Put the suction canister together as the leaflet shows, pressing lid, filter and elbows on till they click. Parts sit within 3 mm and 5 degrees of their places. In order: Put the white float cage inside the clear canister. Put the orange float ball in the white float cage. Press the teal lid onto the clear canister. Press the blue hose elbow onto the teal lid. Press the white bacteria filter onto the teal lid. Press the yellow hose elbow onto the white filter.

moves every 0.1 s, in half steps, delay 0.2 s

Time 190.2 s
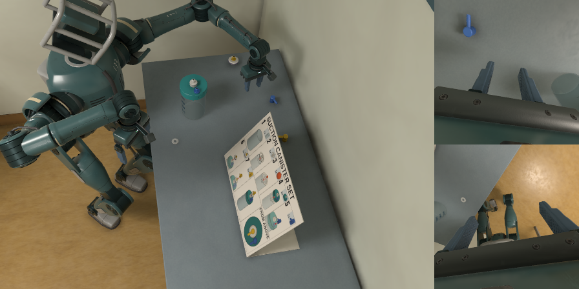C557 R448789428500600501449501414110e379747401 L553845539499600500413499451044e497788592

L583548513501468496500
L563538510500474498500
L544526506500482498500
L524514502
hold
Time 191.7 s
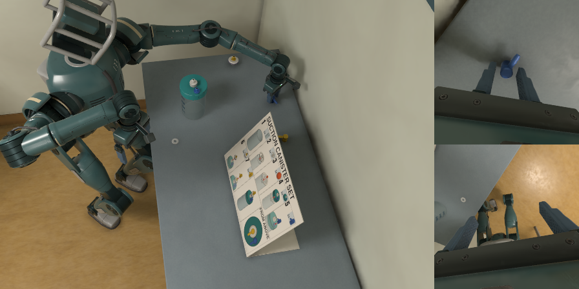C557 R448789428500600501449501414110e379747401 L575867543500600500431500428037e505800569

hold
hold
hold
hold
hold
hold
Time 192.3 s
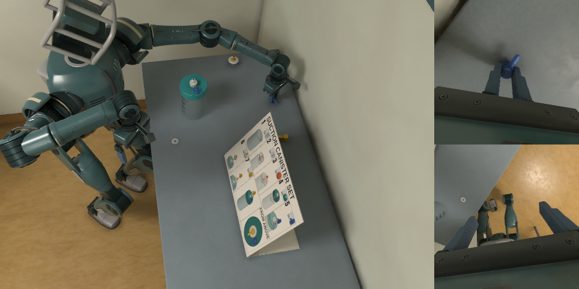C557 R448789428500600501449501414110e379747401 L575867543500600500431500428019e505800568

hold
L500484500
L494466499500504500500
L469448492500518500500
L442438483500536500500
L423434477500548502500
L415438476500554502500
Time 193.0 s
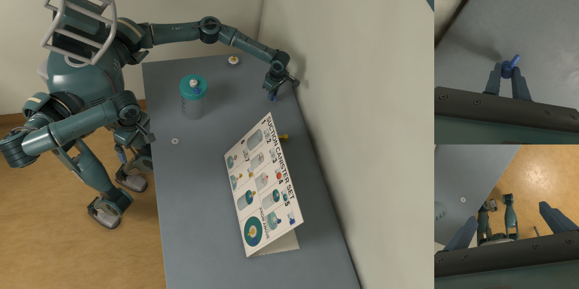C557 R448789428500600501449501414110e379747401 L572861542500600500427500432019e504797573

L409442473500556502500
L409444473500554502500e478472543
L410442471500556502500
L408442471499556504500
L407444473499556504500
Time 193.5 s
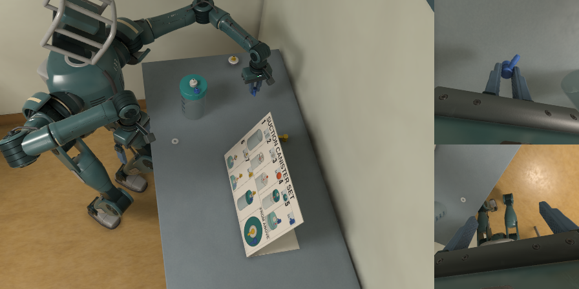C557 R448789428500600501449501414110e379747401 L549844536501600500404501474019e498788591

L409444473500556502500
L408444471500556502500
L408446471502554502500
L406450470502556502500
L404452468500556502500e498472491
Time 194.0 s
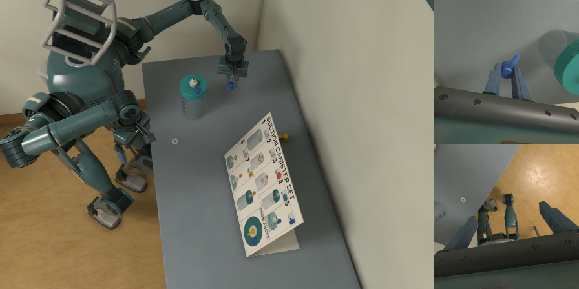C557 R448789428500600501449501414110e379747401 L525829529501600499403501525019e494784597

L406460470500552502500
L411470473500548502500
L433482479500538502500
L456492484500524502500
L478498490500512502500
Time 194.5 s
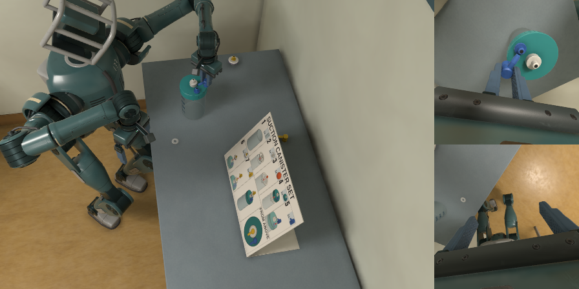C557 R448789428500600501449501414110e379747401 L500818522501600500426501567019e493778595

L491500496500506502500
hold
L500500500
hold
hold
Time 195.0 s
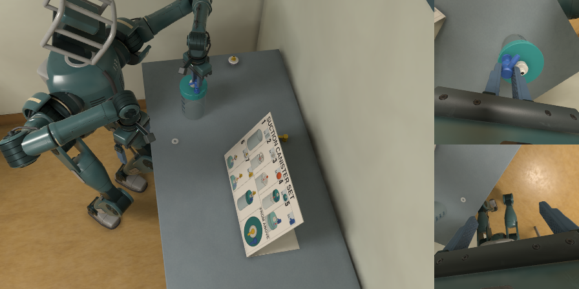C557 R448789428500600501449501414110e379747401 L494817520500600500435500576019e494777593

L498508500
L496514499500502500500
L498520500500504500500
L500522500
L500522500500502500500
L500520500
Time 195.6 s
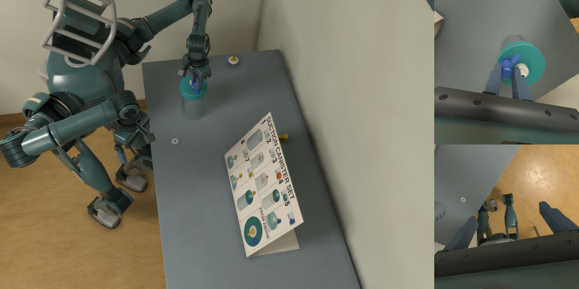C557 R448789428500600501449501414110e379747401 L493820520500600500436500577019e494778593

L500512500
hold
hold
L500512500
L500522500502500502500
L500528502
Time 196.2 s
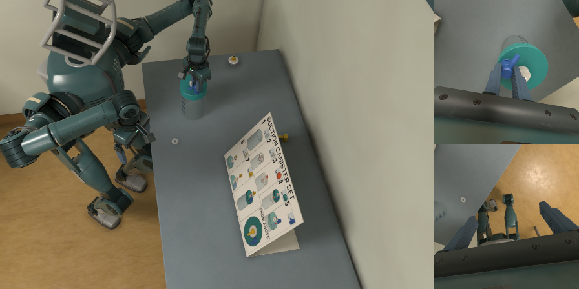C557 R448789428500600501449501414110e379747401 L493823520500600500437500577019e494780594

L500534502
L498534502
hold
hold
L499524504
L499514504
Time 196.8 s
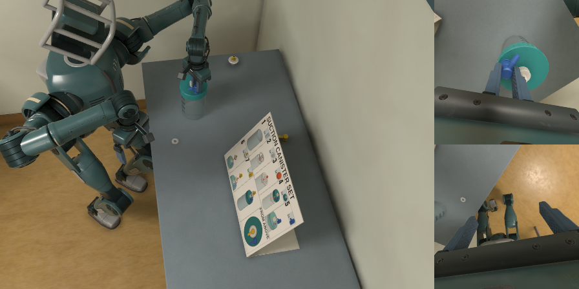C557 R447789428500600501449501414110e379747401 L493823520501600500437501577019e494780594

L498504502
L498496502
L498494502
L500494500
hold
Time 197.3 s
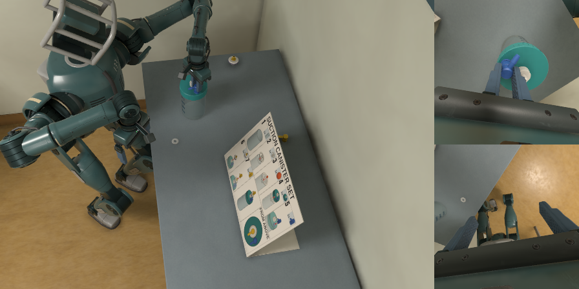C557 R448789428500600501449501414110e379747401 L493823520500600500437500578019e494781594

hold
hold
hold
L500502500
L500504500500500500513
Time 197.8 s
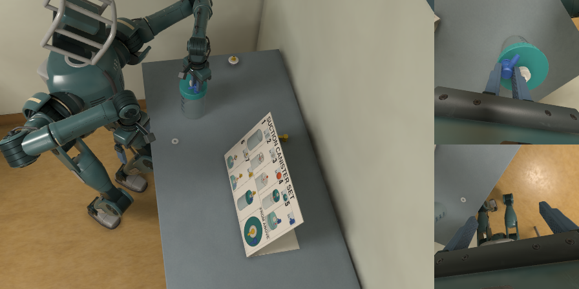C557 R448789428500600501449501414110e379747401 L493823520499600500437499577019e494780593

hold
hold
hold
hold
hold
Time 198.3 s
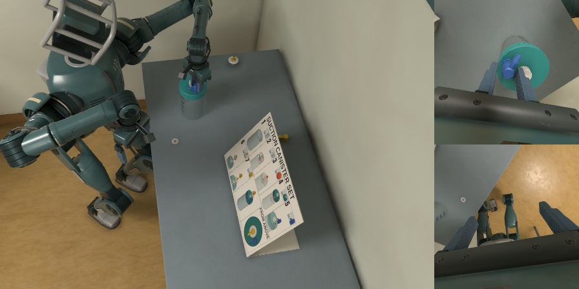C557 R448789428500600501449501414110e379747401 L493823520499600500437500577032e494781594

L500476500e496484497
L506456503500498500506
L532468522500484500500
L563498542500470500500
L577530557500462500500
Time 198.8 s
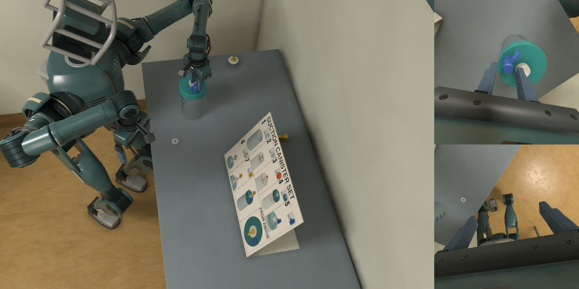C557 R448789428500600501449501414110e379747401 L494818520500600500436500577038e494778593

L576552563502460498500
L567564565502458498500
L560566568500458498500
L553566577500458498500e468528543
L547562584500458498500
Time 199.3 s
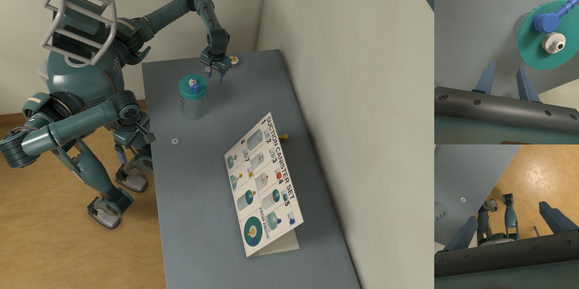C557 R448789428500600501449501414110e379747401 L512826534499600501414499552038e489786604

L540554589500458498500
L535550596500458500500
L530542601500458500500
L526538602502458498500
L523534604502458498500
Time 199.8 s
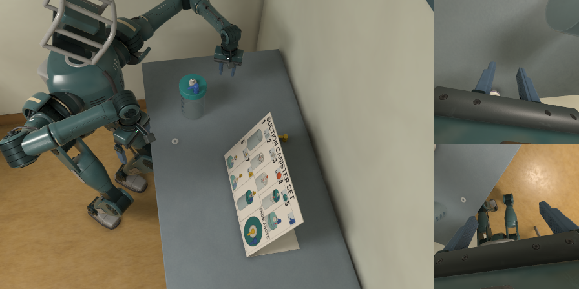C557 R448789428500600501449501414110e379747401 L524841555500600500402500518038e479794616

L523532606500458498500
L521528604500460498500
L519524595500464500500
L513518572502472500500
L509512549502482498500
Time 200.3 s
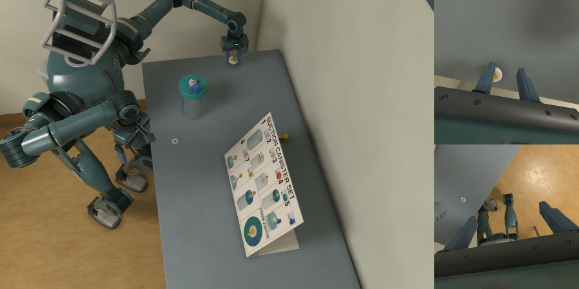C557 R448789428500600501449501414110e379747401 L532851586500600500403500475038e468799624

L505506525500490498500
L500502508500496500500
hold
L500500498
L500504498500502500490
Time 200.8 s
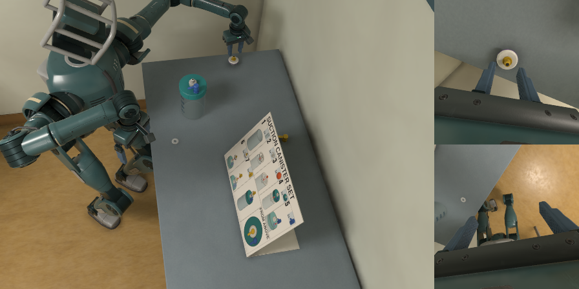C557 R448789428500600501449501414110e379747401 L534854597500600500408500460038e465800626

L498520500
L496536499
L498538502
L498532502
L500518500
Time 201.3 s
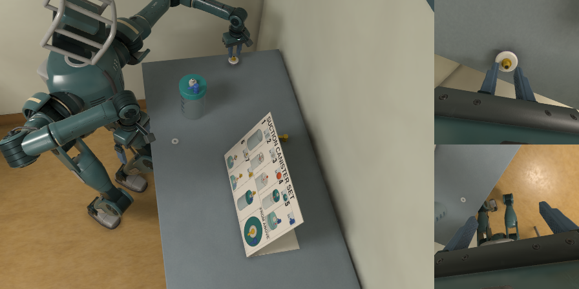C557 R448789428500600501449501414110e379747401 L534858597500600500408500461028e465800626

hold
hold
L500500500500500500472
hold
hold
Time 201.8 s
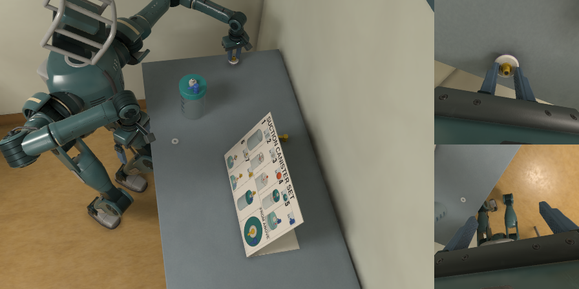C557 R448789428500600501449501414110e379747401 L534863597500600500408500461028e465800626

hold
hold
hold
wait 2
L500484500
L499468494
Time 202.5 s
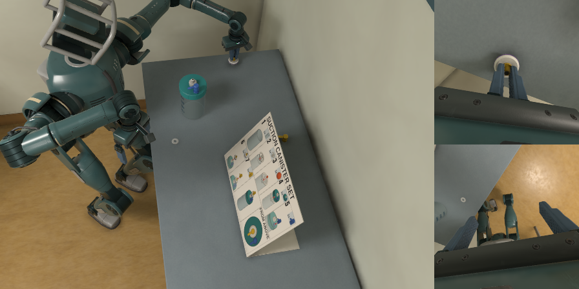C557 R448789428500600501449501414110e379747401 L534863597500600500408500461010e465800626

L498452469
L497444440
L495450416
L494464403
L490470399
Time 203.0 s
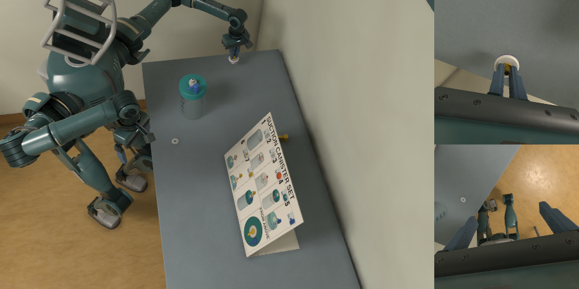C557 R448789428500600501449501414110e379747401 L533852589501600500408501461010e466799625

L488470400
Re502500500 L486468402e543476467
L481464403
L475454406
L467450413
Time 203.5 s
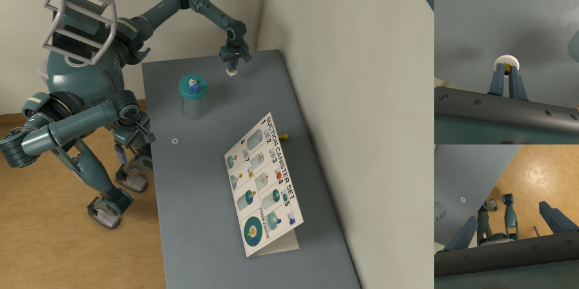C557 R448789428500600501449501414110e379747401 L530844564500600500408500461010e478796617

L462442422
L454438428
L446434439
L439432448
L429434456e508462479
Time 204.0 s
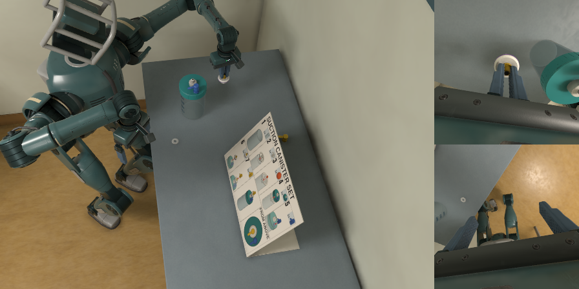C557 R448789428500600501449501414110e379747401 L518828540500600500408501461010e487788607

L423440463
L420448471
L423460477500498502500
L440474485
L459486490
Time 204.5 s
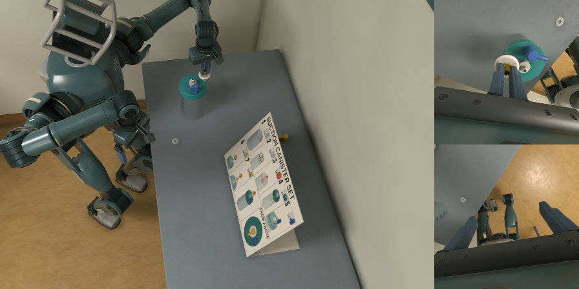C557 R448789428500600501449501414110e379747401 L498812530501600500408501461010e489779602

L479494494
L492498499
hold
L500500500
hold
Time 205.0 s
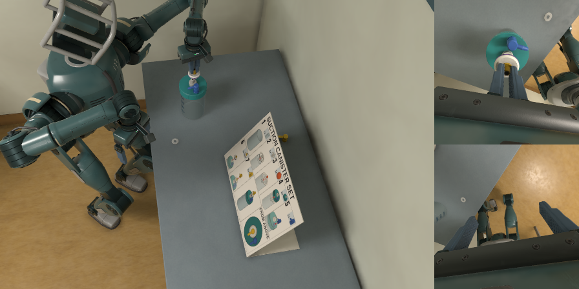C557 R448789428500600501449501414110e379747401 L490809528500600500408500460010e489777600

hold
L495508503
L493516505
L495520505
L498518502
L500516500
L500514500
